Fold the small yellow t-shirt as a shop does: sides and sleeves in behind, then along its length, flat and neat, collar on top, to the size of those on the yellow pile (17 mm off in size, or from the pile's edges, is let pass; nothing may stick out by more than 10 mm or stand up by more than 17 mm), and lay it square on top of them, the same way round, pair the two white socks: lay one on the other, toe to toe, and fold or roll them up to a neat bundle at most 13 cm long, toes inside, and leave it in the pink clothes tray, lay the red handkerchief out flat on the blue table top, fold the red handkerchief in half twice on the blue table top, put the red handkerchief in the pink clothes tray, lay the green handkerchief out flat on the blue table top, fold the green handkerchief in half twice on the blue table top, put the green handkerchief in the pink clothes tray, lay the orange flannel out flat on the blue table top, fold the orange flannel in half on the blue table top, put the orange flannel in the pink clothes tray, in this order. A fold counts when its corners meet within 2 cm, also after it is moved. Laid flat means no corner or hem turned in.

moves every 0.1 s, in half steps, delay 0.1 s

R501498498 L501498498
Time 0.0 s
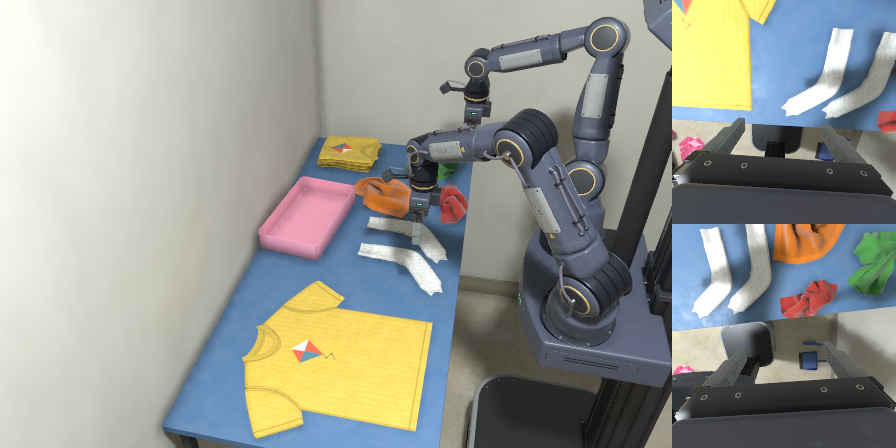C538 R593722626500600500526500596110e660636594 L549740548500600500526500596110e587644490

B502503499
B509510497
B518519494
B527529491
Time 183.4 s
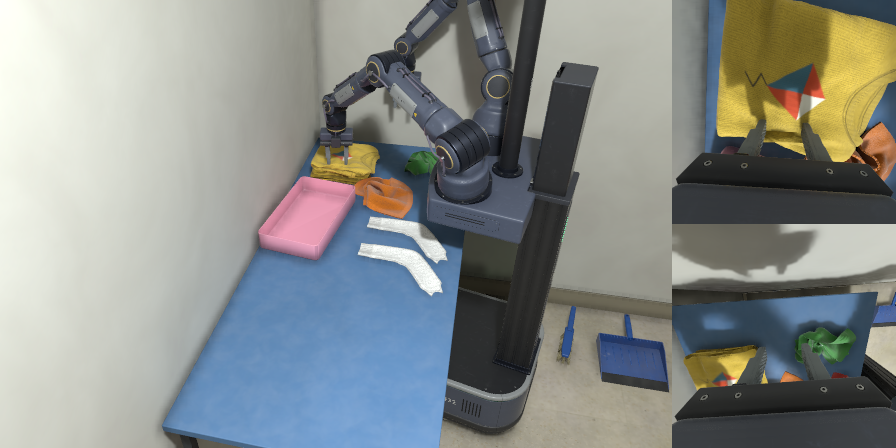C538 R556748738500600500598500478049e601630713 L495781698500600500600500493050e533674649

L501504496
L501504496
hold
L501502498
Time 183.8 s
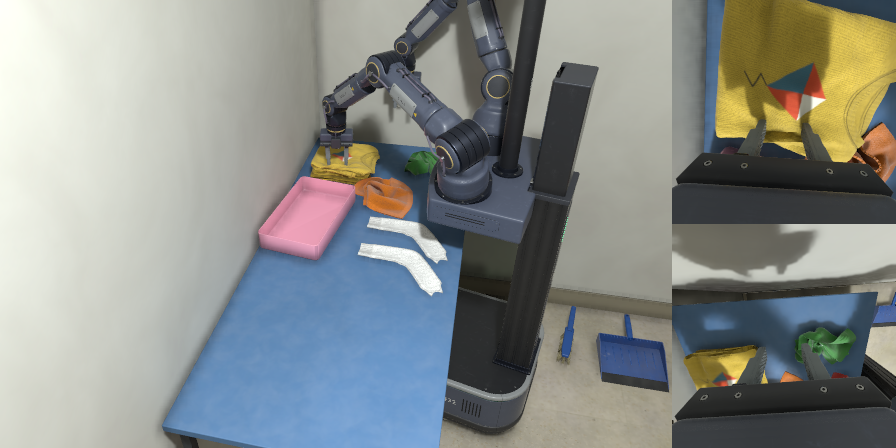C538 R556748738500600500598500478049e601630713 L495782698500600500600500493050e533674649

L501502498
L501502498
hold
hold
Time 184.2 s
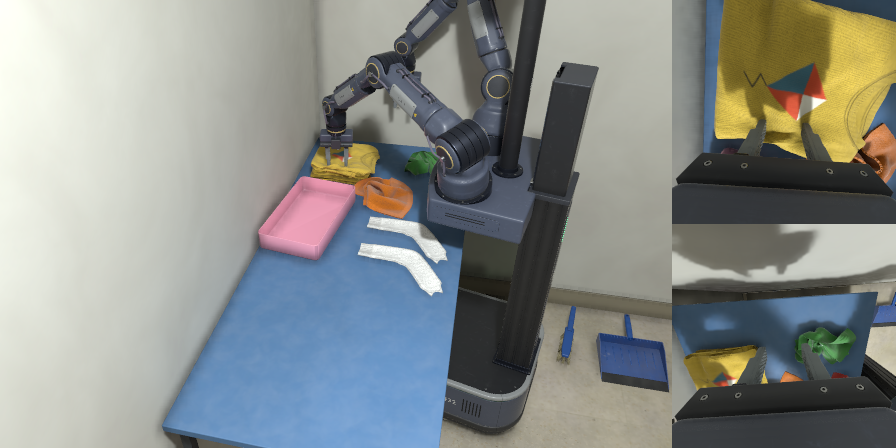C538 R556748738500600500598500478049e601630713 L495782698500600500600500493050e533675649

L501502498
hold
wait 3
L501500503
L504500508
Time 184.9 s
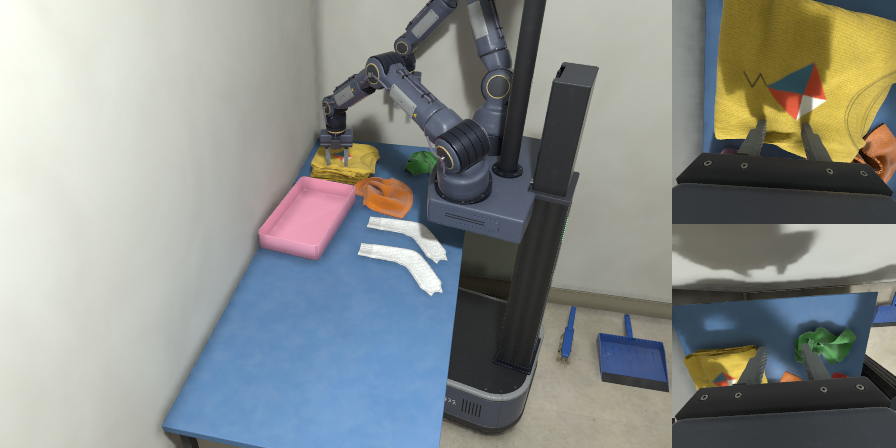C538 R556748738500600500598500478049e601630713 L495783698500600500600500493050e533675649

L506502513
L506500515
L507500517
L506502519
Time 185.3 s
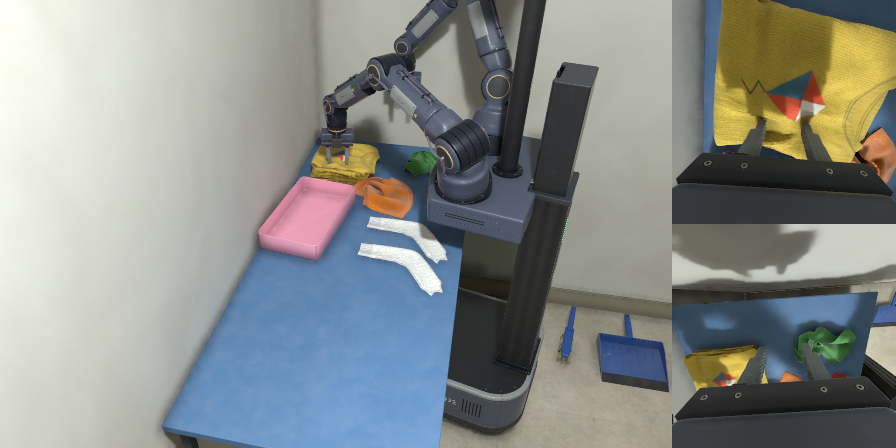C538 R556748738500600500598500478049e601630713 L496783702500600500600500493050e534677650

L506502519
L506500519
L506500519
L506500519
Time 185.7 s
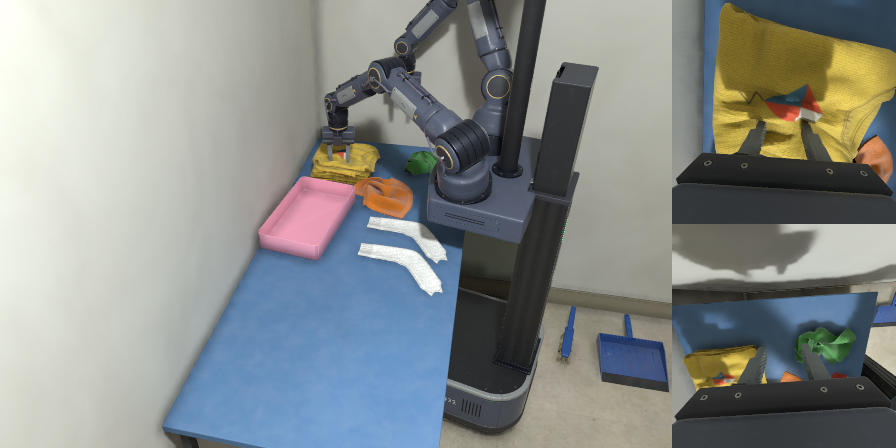C538 R556748738500600500598500478049e601630713 L497783706500600500600500493050e535680652

L508500520
L508502520
L507500517
L506500519
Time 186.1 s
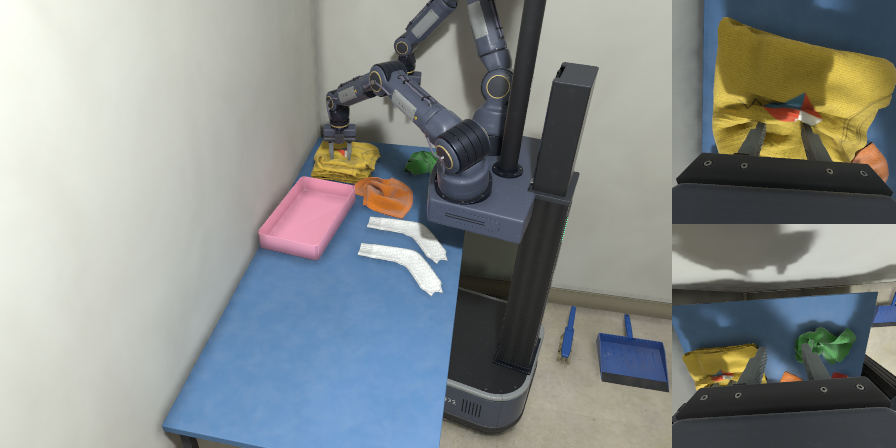C538 R556748738500600500598500478049e601630713 L499783710500600500600500493050e536684654

L506502519
L506502519
L507500517
L507500517
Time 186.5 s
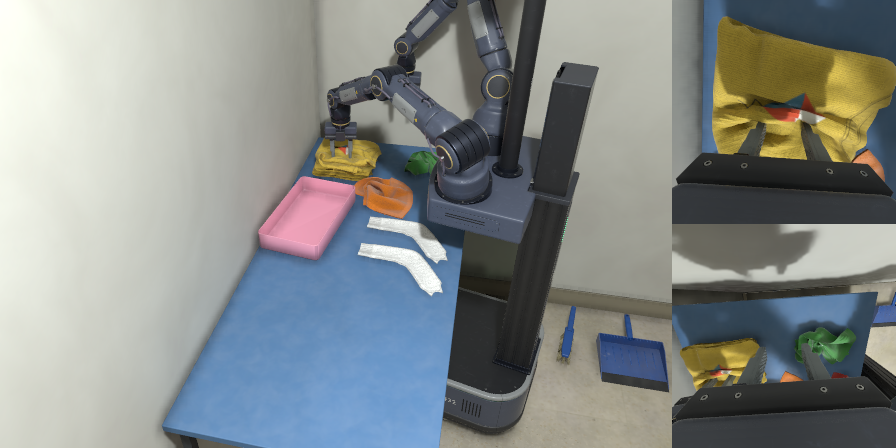C538 R556748738500600500598500478049e601630713 L500783715500600500600500493050e537688655

L506502519
L506502519
L507502517
L507502517
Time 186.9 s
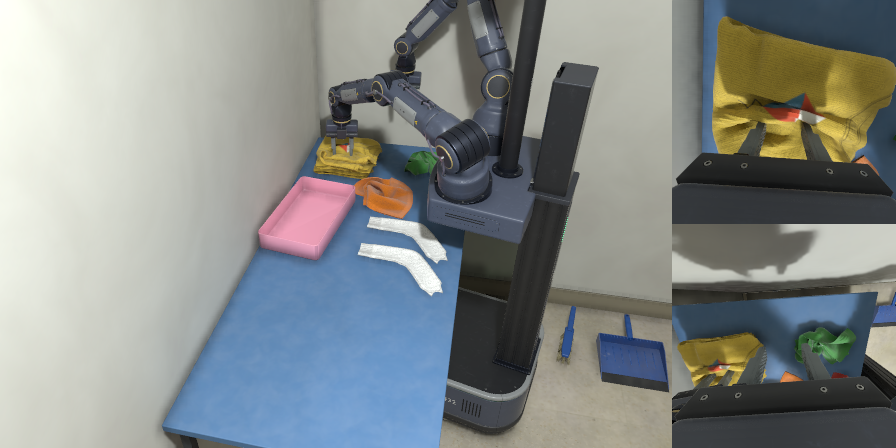C538 R556748738500600500598500478049e601630713 L500783718500600500600500493050e538693656

L507502517
L506502515
L505502510
hold
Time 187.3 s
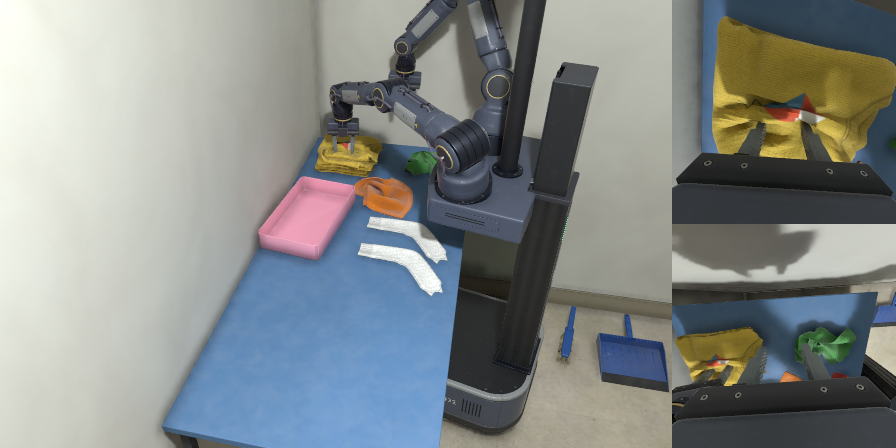C538 R556748738500600500598500478049e601630713 L501783722500600500600500493050e538699657

hold
hold
L501490498
L501478498
L503464499
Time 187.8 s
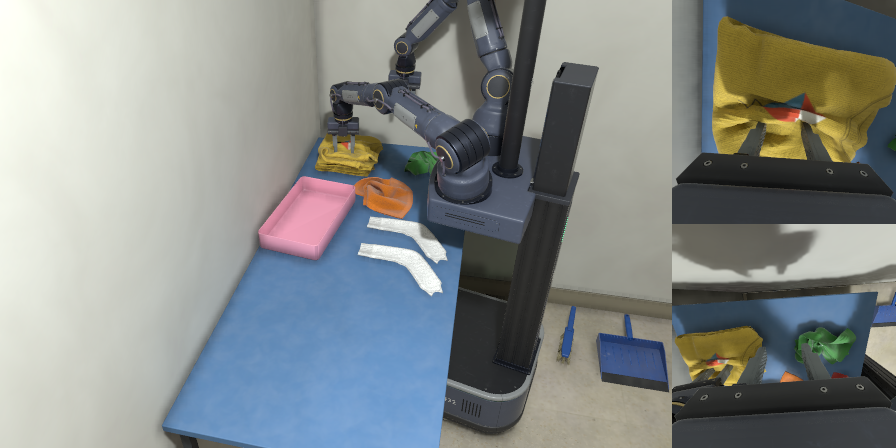C538 R556749738500600500598500478049e601630713 L501782722500600500600500493050e538698657

L503454497
L501448496500502500500
L500450494
L502452488500504500500
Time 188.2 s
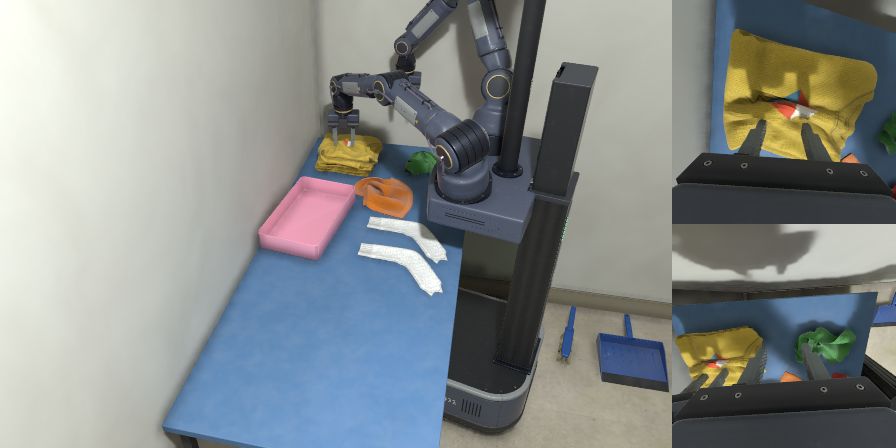C538 R556748738500600500598500478049e601630713 L502773722500600500600500492050e539689656

L506454483500504500500
L508456477500506500500
L508458471500506500500
L508458465500504500500
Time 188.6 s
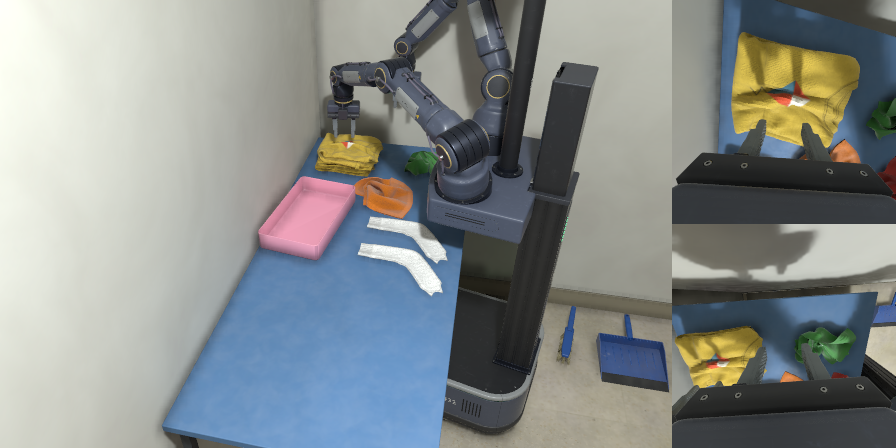C538 R556748738500600500598500478049e601630713 L502764719500600500599500489050e540676654

L509460461500504500500
L512462453500506500500
L513464449500506500500
L513466443500504500500
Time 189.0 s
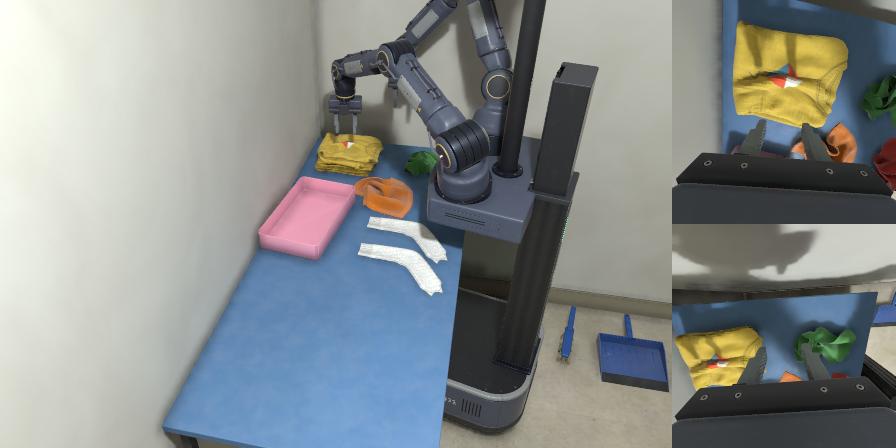C538 R556748738500600500598500478049e601630713 L504756710500600501599500485050e541662648

L515468437500504500500
L514472433500506500500
L517474432498506499500
L517478430498504499500
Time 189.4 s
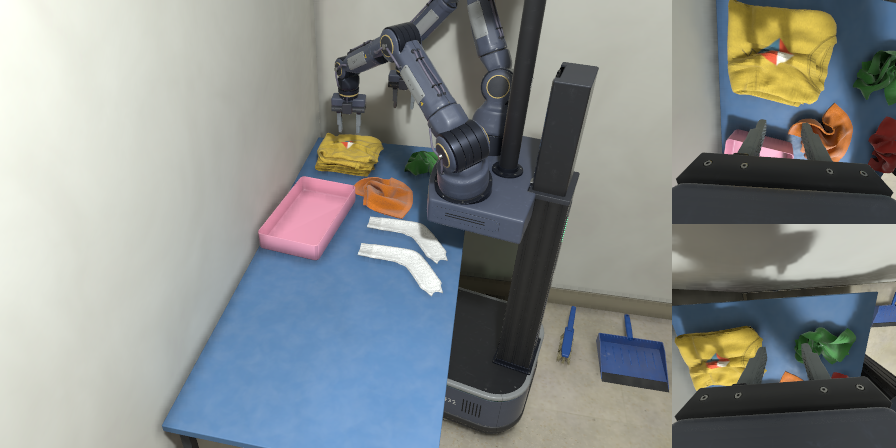C538 R556748738500600500598500478049e601630713 L507750697500600501598500481050e543648639

L516482434500504500500
L512488445500504500500
L509492461e508480482
L505496479
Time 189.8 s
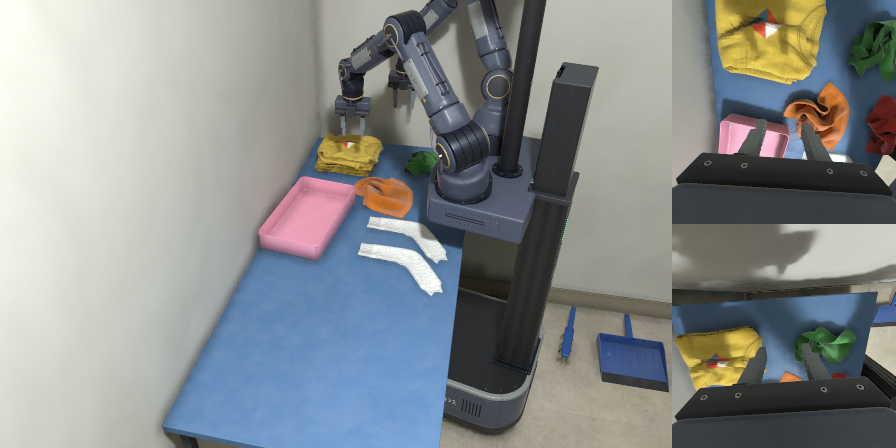C538 R556748738500600500598500478049e601630713 L510747685500600501598500479050e545640631

hold
hold
hold
R492506497 L505506504
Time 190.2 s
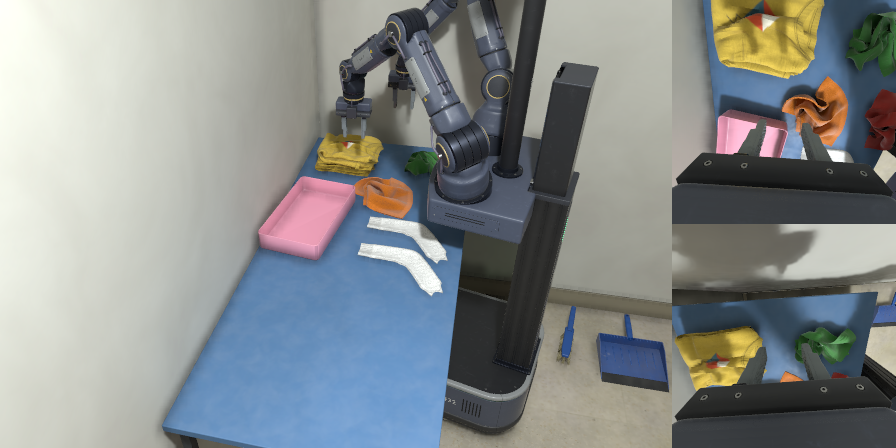C538 R556748738500600500598500478049e601630713 L510746683500600500598500479050e545640631

R482514496498500499500 L511516512503500499500
R470526496496500501500 L516530522504502499500
R463532498496502501497 L518538529504502499497
R456538498497502501497 L524542536504500499500
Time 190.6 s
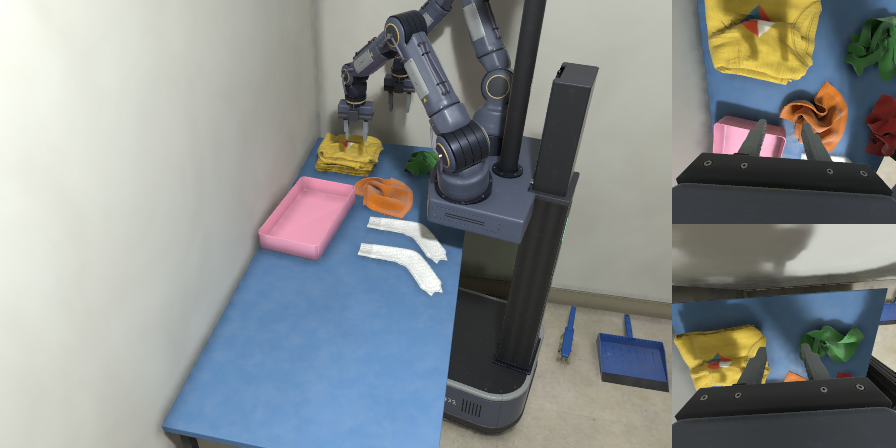C538 R550754738500600498598500478049e594634716 L513752688500600502597500478050e545644635

R453540497497500501500 L525544540507500498500
R449542495495500503500 L526548541507502498500
R450542498495502503500 L525548540507502498500
R453540497 L526546536506502500500
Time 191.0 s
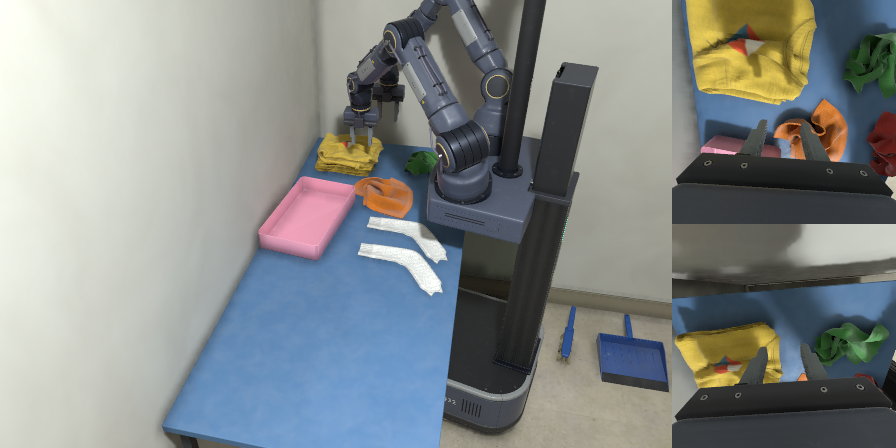C538 R540763738499600494597500477046e584643720 L518762697502600506597500477047e544651642

R457536496497502501500 L523540533506500500500
R467526497497500501500 L517530525504500499500
R477518499497500501500 L513522517504500499500
R489508496 L508510509
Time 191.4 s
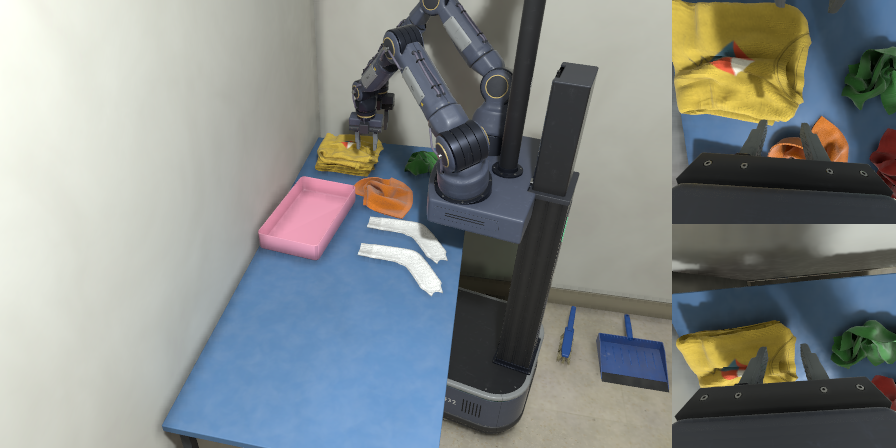C538 R532769738499600492597500477046e578649721 L522770703502600509597500477047e545656646

R497500497e501506509
hold
hold
R503504499 L501504496500500500497
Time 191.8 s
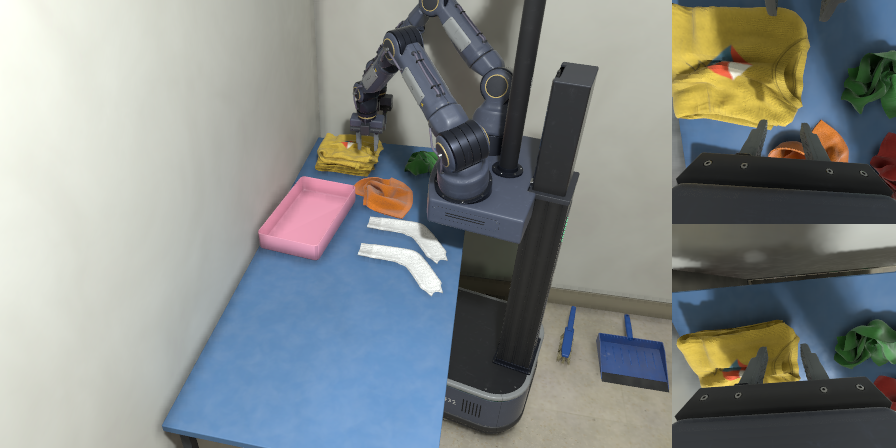C538 R532770738498600492597500477046e578650722 L522770703502599510597500477047e545657647

R503510499501500503497 L503510497499500502500
R507518498501500504500 L505518497501500504500
R509522499502500507500 L507522498502500507500
R509526499502500507500 L509526499501500509500
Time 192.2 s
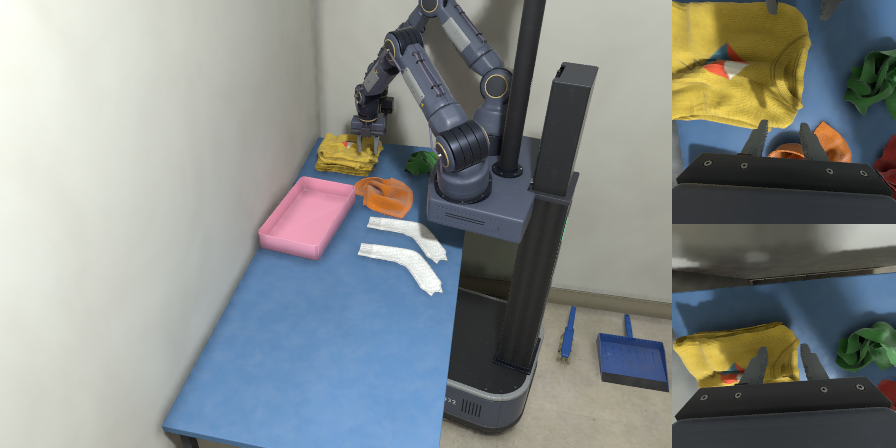C538 R533773738495600493597503476043e578651724 L523774703499599510597503477044e546658648

R507530498502500507500 L511530499499500508500
R508528501502500507500 L509528499499500508500
R508524501502500507500 L507526498502500507500
R507518498502500507500 L507520498501500504500
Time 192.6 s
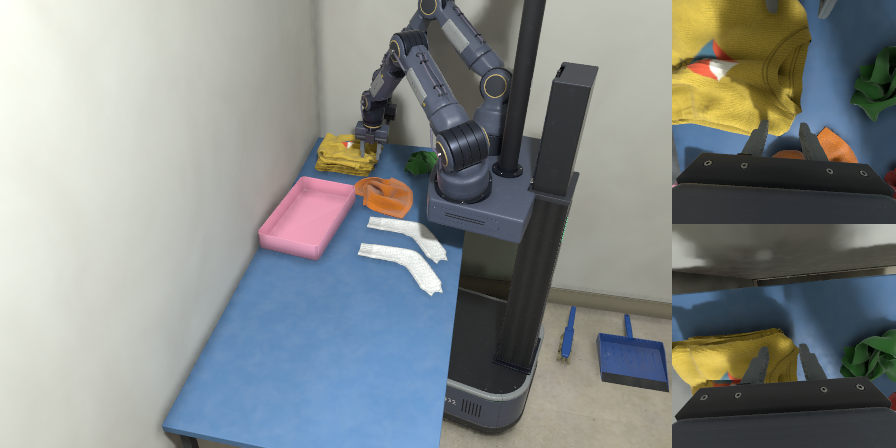C538 R534780738490599494597508477043e578654726 L525780704494599510597509477044e550661652

R505514497 L505514497501500504500
R503506499 L503506499
hold
hold
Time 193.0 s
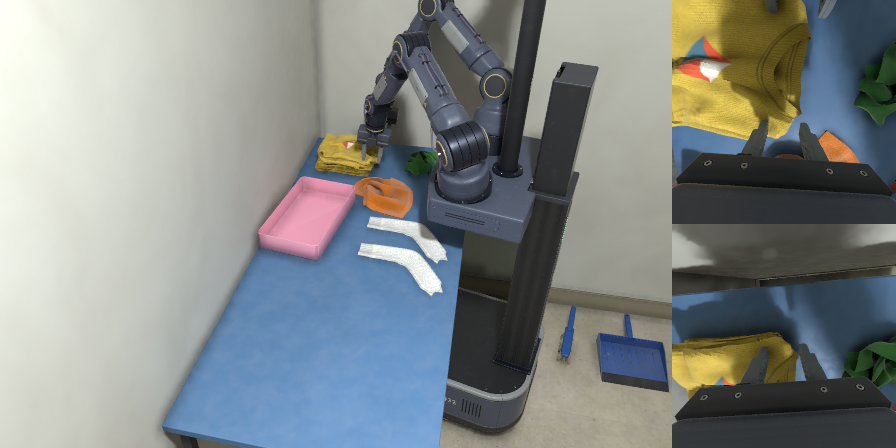C538 R535782738489599494597510477043e578655727 L525782704492599510597510477044e552663653

hold
R501498498
R501500498 L501500498
L501502498
R501502498 L501502498
R501502498 L501502498
R501502498 L501504498
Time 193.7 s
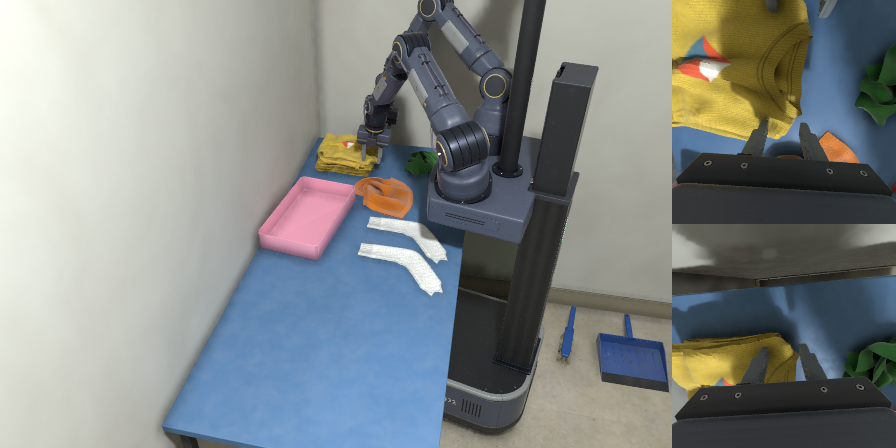C538 R535782738489599494597510477043e578656728 L525783704492599510597510477044e551663654

R499502497 L501504498
R499502496 L501504498
R501502496
R501502498 L501502496
